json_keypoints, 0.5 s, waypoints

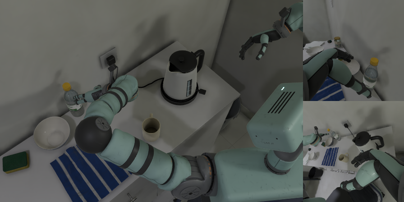R 423 -30 407, -76 56 -34, 63 49 -60, 53, tips 13 7 105, 18 72 105, 3 72 105. L 432 548 250, 62 36 -70, 48 -88 -3, 81, tips 13 10 103, 18 -89 104, 3 -89 105. Camera -175 359 1163, 51 -5 -86, -9 -100 0
{"right": {"points": [513.3, -96.9, 447.4, 399.7, -47.4, 428.4, 445.7, -11.7, 384.9], "thumb": [12.6, 6.8, 104.7], "index": [17.8, 72.0, 105.2], "middle": [3.5, 72.3, 105.3]}, "left": {"points": [357.2, 503.9, 333.6, 455.8, 503.5, 248.8, 407.2, 591.5, 251.5], "thumb": [12.7, 10.3, 103.3], "index": [17.8, -89.0, 104.3], "middle": [3.4, -89.5, 105.3]}}

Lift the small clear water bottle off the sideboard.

{"right": {"points": [487.1, -118.0, 433.6, 382.6, -49.3, 443.0, 415.7, -29.2, 381.1], "thumb": [12.8, 6.4, 104.7], "index": [17.7, 72.3, 105.2], "middle": [3.4, 72.5, 105.3]}, "left": {"points": [343.9, 586.7, 241.7, 447.7, 570.2, 165.0, 414.1, 665.1, 165.1]}}
